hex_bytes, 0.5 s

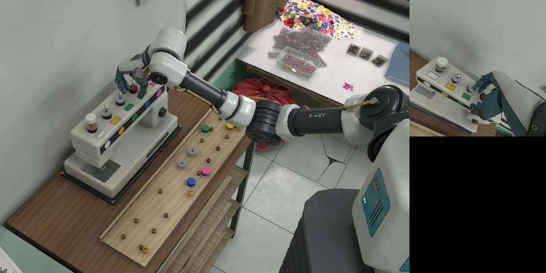R -129 926 970, 0 100 0, -86 0 51, 32, tips 15 23 124, 24 70 125, 7 70 125, -10 40 63, -21 39 58. Base. Camera 1207, 5 75 66, 100 -7 0

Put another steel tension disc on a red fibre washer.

6DE36AB1D7FA808805AC1800800800800800800800800800800800820800800800800800800
